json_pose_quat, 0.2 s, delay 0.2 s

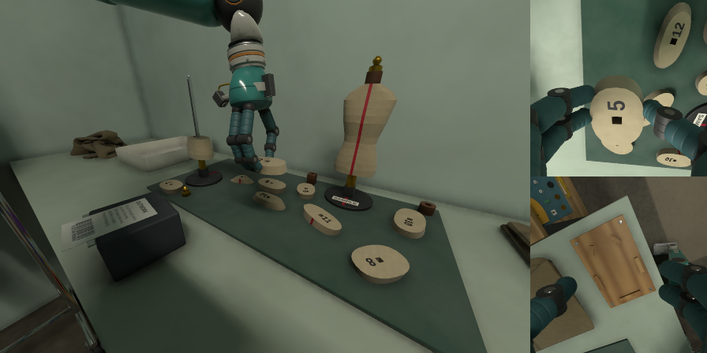R 364 -398 1091, 0 0 -100, -100 8 0, 72, tips 0 -46 146, 12 44 146, -12 44 146. L 356 325 954, 4 -18 -98, 94 33 -3, 41, tips 0 28 145, 12 -28 146, -12 -30 147. Base. Head 52 24. Camera 165 72 1056, 57 72 -40, 78 -62 0
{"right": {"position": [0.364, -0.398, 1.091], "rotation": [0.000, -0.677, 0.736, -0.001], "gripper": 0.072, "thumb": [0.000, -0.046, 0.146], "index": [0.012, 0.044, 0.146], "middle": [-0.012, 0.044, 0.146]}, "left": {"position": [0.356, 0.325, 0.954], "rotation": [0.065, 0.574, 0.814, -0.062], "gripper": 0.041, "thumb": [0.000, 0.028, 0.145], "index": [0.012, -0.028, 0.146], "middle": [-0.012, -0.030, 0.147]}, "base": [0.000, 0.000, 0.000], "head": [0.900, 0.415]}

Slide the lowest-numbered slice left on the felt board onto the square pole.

{"right": {"position": [0.363, -0.399, 1.091], "gripper": 0.073}, "left": {"position": [0.351, 0.414, 1.031], "rotation": [0.063, 0.582, 0.808, -0.061], "gripper": 0.025, "thumb": [0.000, 0.014, 0.141], "index": [0.012, -0.021, 0.144], "middle": [-0.012, -0.014, 0.143]}}
